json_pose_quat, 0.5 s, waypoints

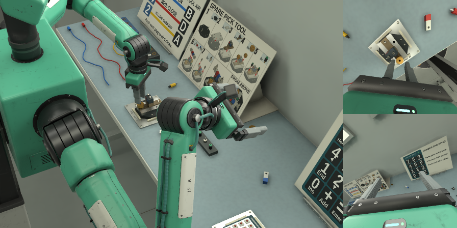R 435 -425 1359, 90 18 -40, 4 -94 -34, 110. L 432 208 961, -1 0 -100, -75 -66 0, 28. Base. Camera -122 -1189 2125, 33 69 -64, 89 -45 -2
{"right": {"position": [0.435, -0.425, 1.359], "rotation": [0.155, -0.834, 0.075, -0.524], "gripper": 0.110}, "left": {"position": [0.432, 0.208, 0.961], "rotation": [0.000, -0.911, 0.413, 0.004], "gripper": 0.028}, "base": [0.000, 0.000, 0.000]}

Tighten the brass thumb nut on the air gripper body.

{"right": {"position": [0.435, -0.425, 1.360], "rotation": [0.154, -0.834, 0.075, -0.525]}, "left": {"position": [0.432, 0.209, 0.933], "rotation": [0.002, -0.991, 0.133, 0.003]}}
